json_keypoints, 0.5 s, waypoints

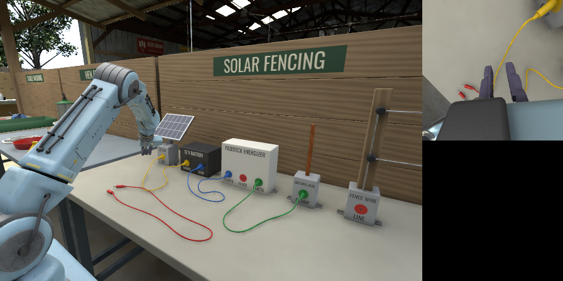R 616 328 118, 13 42 -90, 90 -43 -7, 21. Base. Camera 12 -487 427, 79 55 -25, 57 -82 0
{"arm": {"points": [600.6, 278.3, 225.5, 597.0, 337.3, 119.0, 634.3, 319.5, 116.0]}, "base": [0.0, 0.0, 0.000]}

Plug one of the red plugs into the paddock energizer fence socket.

{"arm": {"points": [551.6, 242.0, 214.6, 519.9, 290.5, 107.5, 560.9, 296.5, 106.1]}, "base": [0.0, 0.1, 0.000]}
